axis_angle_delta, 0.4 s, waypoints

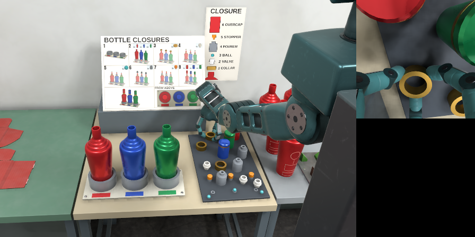R 676 17 24, 0 0 -100, -71 71 0, 34, tips 0 -25 152, 21 12 152, -23 13 151. Base. Camera -422 391 839, 82 -18 -54, -19 -98 2

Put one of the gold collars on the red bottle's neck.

position: -1.6 1.2 3.6; gripper: 1.9; thumb: 0.0 3.6 -2.2; index: -4.2 -2.5 -3.6; middle: 4.2 -2.5 -3.4
base: 0.0 0.0 0.0
